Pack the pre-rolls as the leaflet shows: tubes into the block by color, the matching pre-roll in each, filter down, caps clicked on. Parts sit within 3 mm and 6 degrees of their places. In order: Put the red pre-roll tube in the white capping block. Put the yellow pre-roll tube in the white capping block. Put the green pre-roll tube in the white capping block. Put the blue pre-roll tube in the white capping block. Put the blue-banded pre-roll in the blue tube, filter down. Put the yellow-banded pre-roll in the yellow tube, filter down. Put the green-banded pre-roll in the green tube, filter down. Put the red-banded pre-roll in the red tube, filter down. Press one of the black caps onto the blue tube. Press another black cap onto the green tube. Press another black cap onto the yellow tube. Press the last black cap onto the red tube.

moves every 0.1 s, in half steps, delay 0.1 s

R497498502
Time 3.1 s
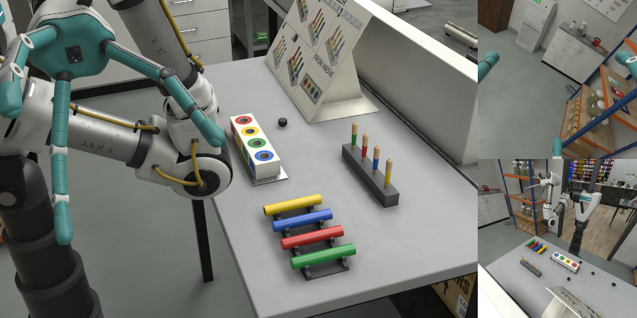C533 R472556341533532411406500465175t500404700i583548700m417548700e478613426

B498498504
B493494515
B486488530
B480481544
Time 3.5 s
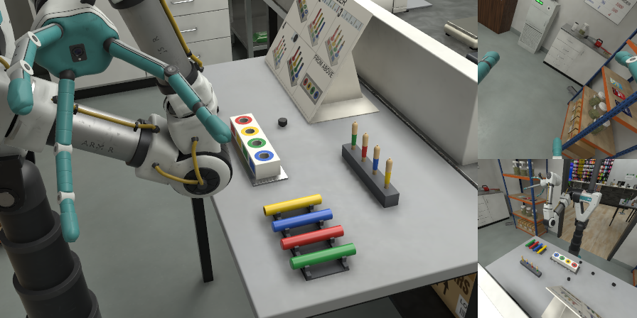C533 R474556342536532412407500462175t500404700i583548700m417548700e478613427

R495498496 B475475556
B471472565
B469470570
B468469572
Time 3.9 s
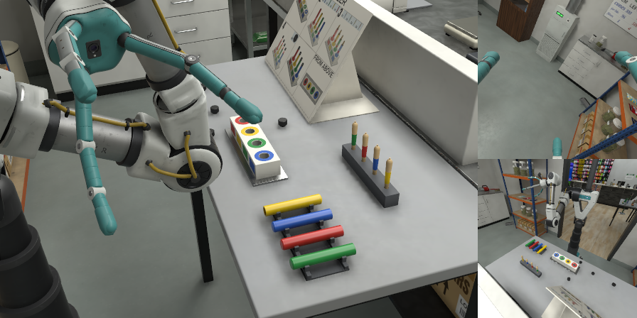C533 R483556346551532420415500447175t500404700i583548700m417548700e473613430

B468470570
B471472565
B475476557
B479481546
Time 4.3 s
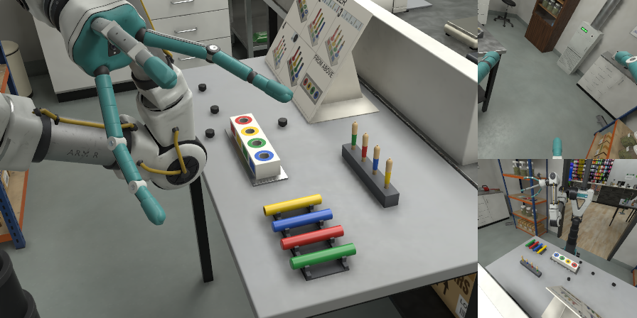C533 R493556352566532432428500431175t500404700i583548700m417548700e466614433

B485487533
B492493518
hold
hold
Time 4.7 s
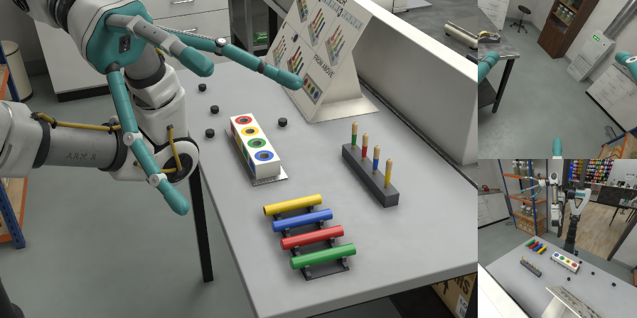C533 R497556356571532438434500425175t500404700i583548700m417548700e462613435

hold
hold
hold
hold
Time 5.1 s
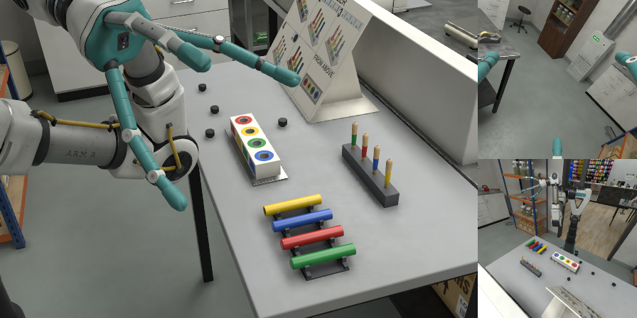C533 R496556357571532437434500425175t500404700i583548700m417548700e462613435

hold
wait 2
Rt500501499i498499499m502499499
Rt500509502i490495503m510495503
Rt500521505i482490505m518490505
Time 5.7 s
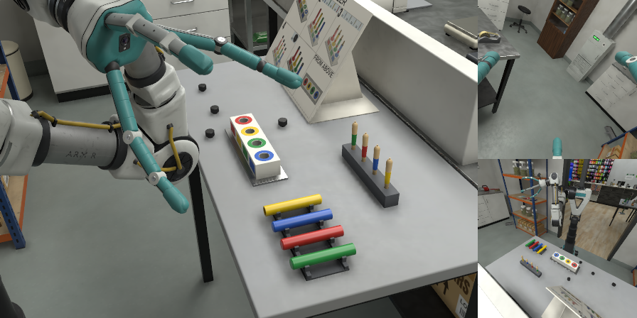C533 R497556356571532437434500425175t500404699i583548700m417548700e462613435

Rt500521505i482490505m518490505
Rt500521504i482489504m518489504
Rt500515502i482489503m518489503
Rt500512500i482489502m518489502
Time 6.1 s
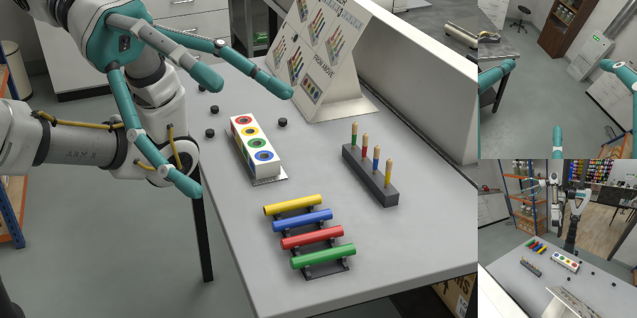C533 R497556356571532437434500425131t500428705i562536705m438536705e462613435

Rt500508499i482490501m518490501
Rt500507499i482490500m518490500
Rt500508499i482490499m518490499
Rt500508499i482490498m518490498
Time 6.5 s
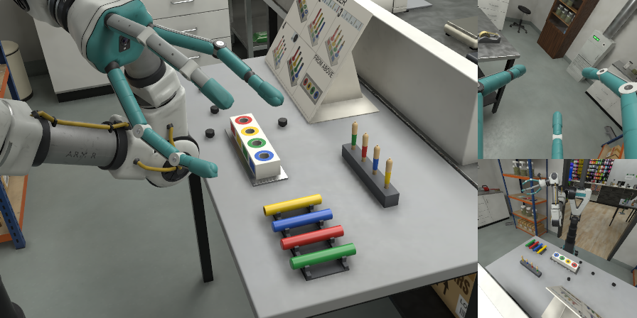C533 R497556356571532437434500425085t500443705i539522707m461522707e462613435

Rt500507498i482490497m518490497
Rt500507498i483490496m517490496
Rt500507498i486491496m514491496
Rt500508498i490494496m510494496
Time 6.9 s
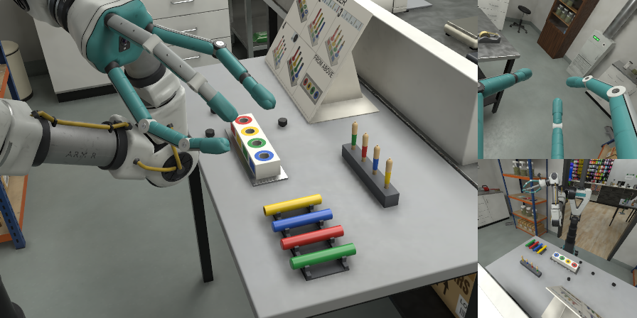C533 R497556356571532437434500425043t500453703i516509704m484509704e462613435

Rt500507497
R494496502t500504498
R493494500e495496510
hold
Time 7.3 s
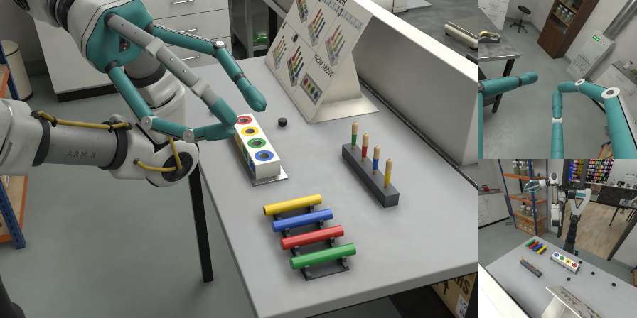C533 R497556357571532437434500425022t500462699i506504700m494504700e462613435

hold
hold
R496498500
hold
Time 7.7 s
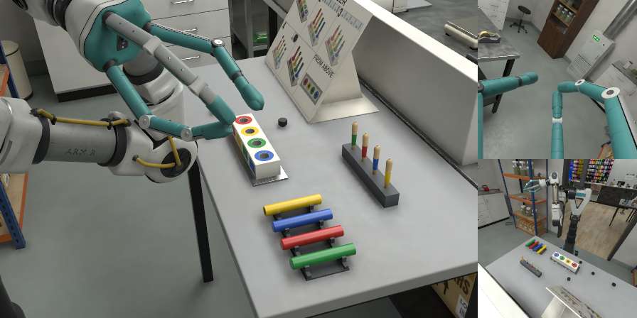C533 R496555356571532437434500425022t500462699i506504700m494504700e461612437

hold
R521498511500504500500e481516507
R548498520498510501500e472530501
R583504538494510499500e463554486
R607514551491508496500e461572468
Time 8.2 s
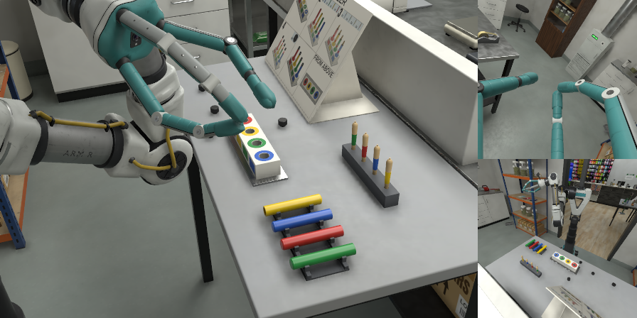C533 R501555358569532435432500427022t500462699i506504700m494504700e459614437

R621530561486498492500e449588456
R623546567484486489500e437598445
R615564574480472484500e417610432
R605576576478460481500e403618417
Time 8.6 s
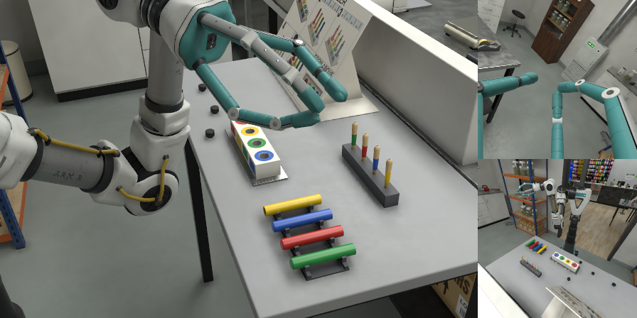C533 R520560367571524434432497426022t500462699i506504700m494504700e452626432

R593588576480450479500e388622400
R580596575482442478500e380614381
R566600572487436480500e376602367
R554602570490434480500e381586355
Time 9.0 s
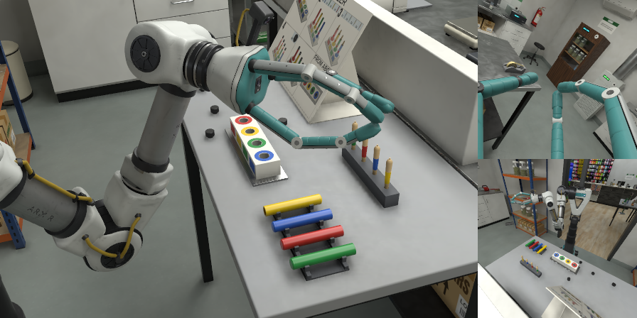C533 R537573380588509453453494412022t500462699i506504700m494504700e436644418

R543604568493432485500e389568350
R537604566496430490500e405552342
R529606565499430498500e426534334
R522606564500432507500e450516323
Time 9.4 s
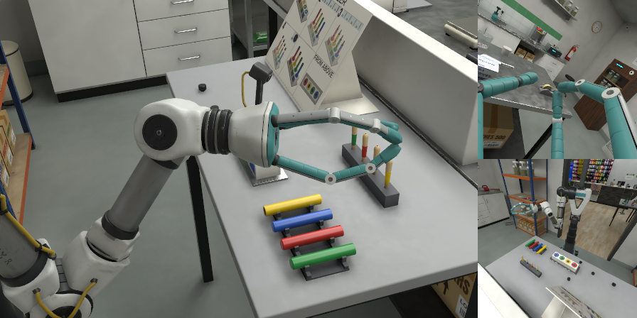C533 R545589393599501487487493401022t500462699i506504700m494504700e418656396

R513604562499434517500e480500319
R506600562498438527500e509484319
R500592559493446538500e541470332
R493584556489452547500
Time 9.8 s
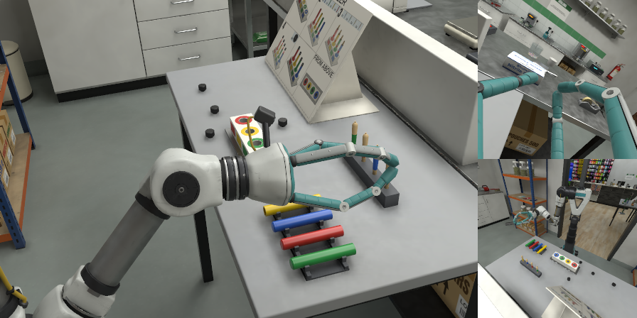C533 R548607405597510521522493403022t500462699i506504700m494504700e412658370

R488574552485462555500
R483564548480470558500
R480552543475478561500
R480542539473486562500
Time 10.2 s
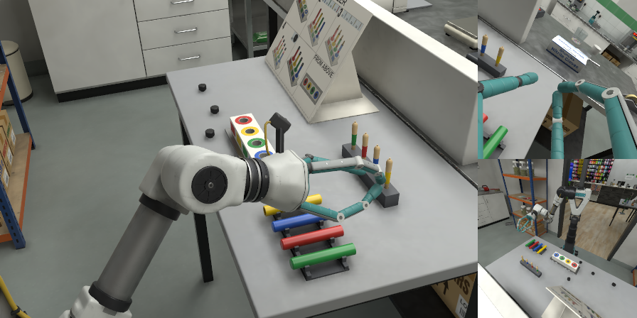C533 R546621415584538538543495410022t500462699i506504700m494504700e424652351

R478534533471492563500e643438502
R478528528469498564500e641434522
R478524526469502564500e638428531
R477520524469504564500e635416526
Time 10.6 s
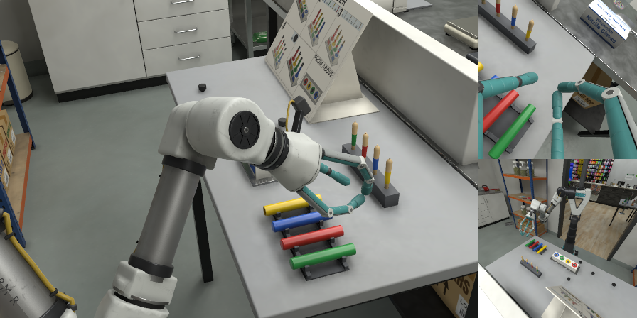C533 R542629420564569533548497412022t500462699i506504700m494504700e445643350

R479516523471506563500e628404519
R481512519471510563500e623390508
R482510516473512562500e619366486
R482510513473514562500e613348476
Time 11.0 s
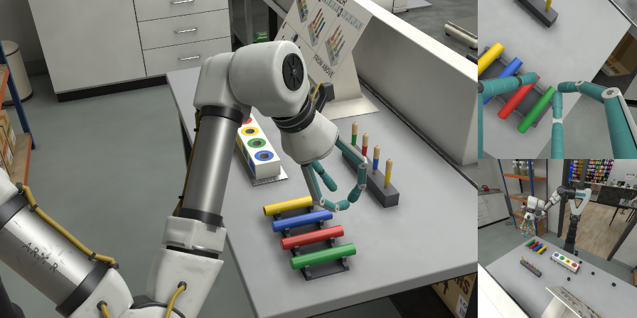C533 R537634423538591518545499411022t500462699i506504700m494504700e466629354

R483510511474516564500e600342479
R481510507477518564500e586350498
R483510506478520563500e572360514
R483508506480522562500e559380529
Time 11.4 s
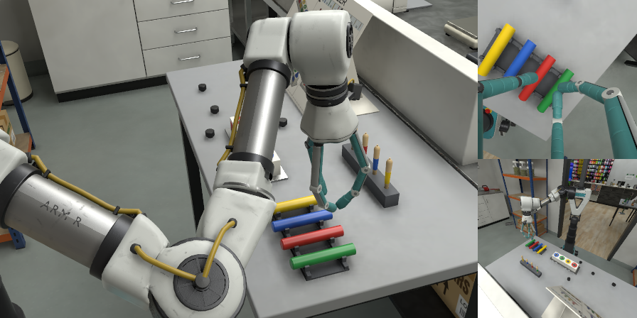C533 R533637424505600501538499407022t500462699i506504700m494504700e483606353

R484506505483520556500e547398537
R487504506488518548500e535420537
R490500504491512531500e521446527
hold
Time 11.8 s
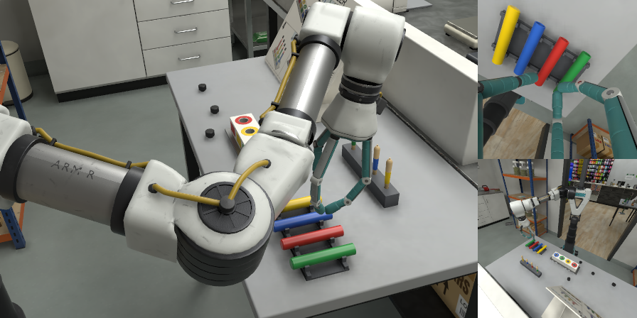C533 R529639424475596492528500404022t500462699i506504700m494504700e491589358

hold
hold
hold
hold
R496526505e501496497
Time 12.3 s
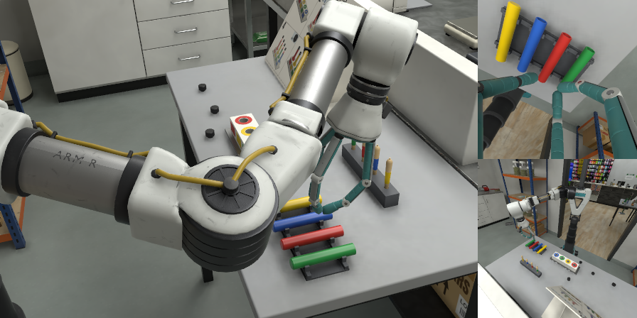C533 R529639424470595492526500403022t500462699i506504700m494504700e493585360

R495558508502498499500e501492494
R494588509e501500497
R495598508e498512501
R496586505e498518504
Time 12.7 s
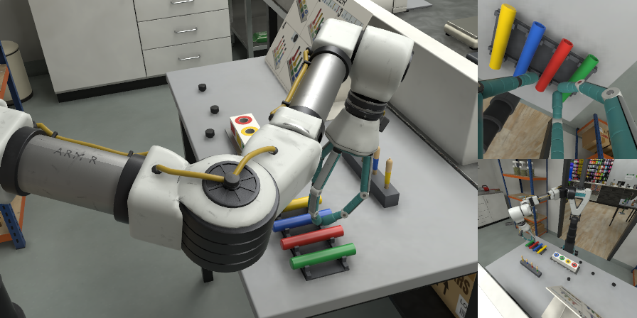C533 R528648426470595492527500404022t500462699i506504700m494504700e493584359

R496566505
R494544506
R494526509
R494514506500500500500
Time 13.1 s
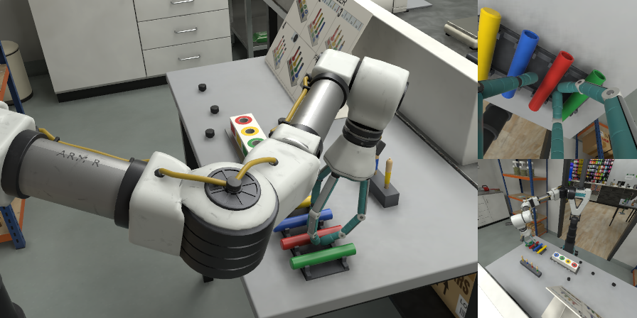C533 R528659426470595492527500404022t500462699i506504700m494504700e492587360

hold
Ri499499499
Rm501499499
Rm502498499
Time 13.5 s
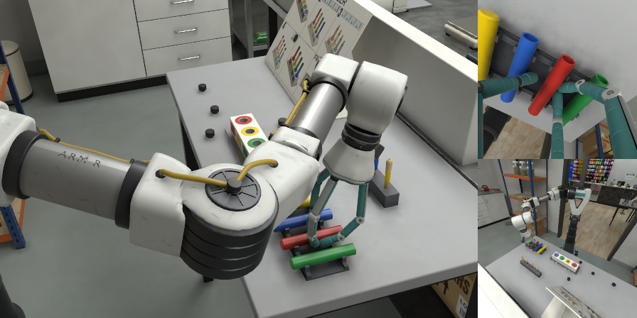C533 R528660427470595492527500404022t500462699i506504700m494504700e492588360

hold
Rt500506500i499499500m502498499
Rt500504501m502497499
Rt500504501
Rt500505501
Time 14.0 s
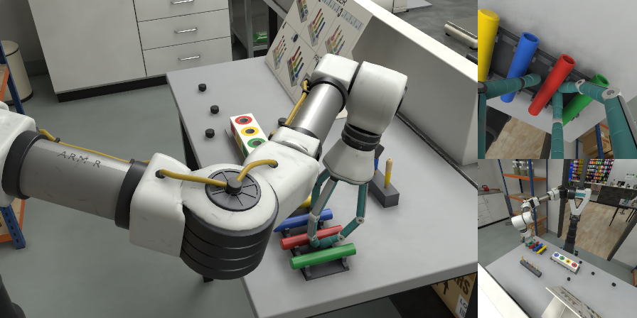C533 R528660427470595492527500404019t500466700i506504700m494503699e492588360

Rt500506500
R497496502t500507500
Rt500507500m502498500
Rt500507500
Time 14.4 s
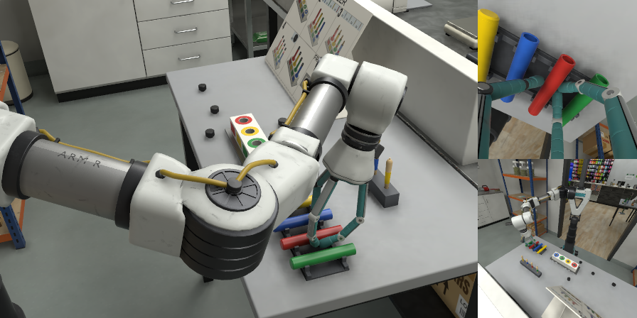C533 R528660427470595492527500404015t500473701i506504700m494503699e492588360

Rt500507499
hold
Ri498497499m502496499
Ri497495498m502495498
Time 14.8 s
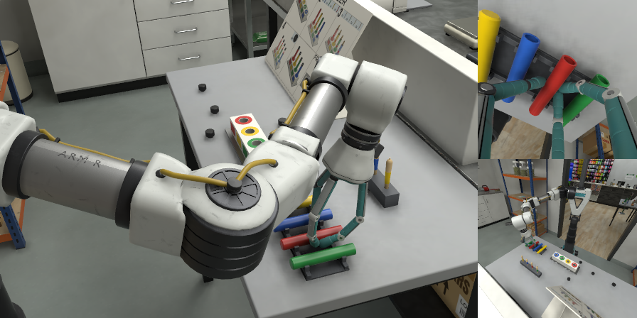C533 R528660427470595492527500404014t500475701i506505700m495504700e492588360

Ri497494498m501494498
Ri497493498m500494498
hold
R497494499
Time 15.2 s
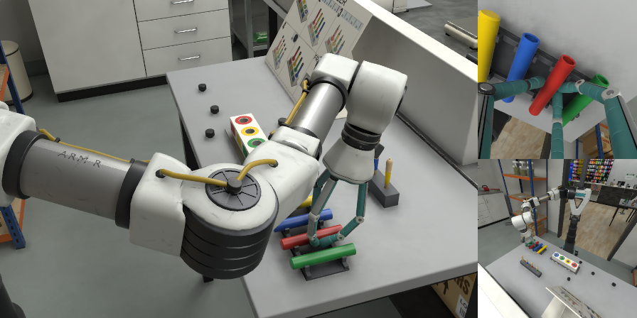C533 R528660427470595492527500404013t500474701i506503700m494503699e492588360

R496474500
R495450503501498497500
R488426522505490485500
R475414547510482468500
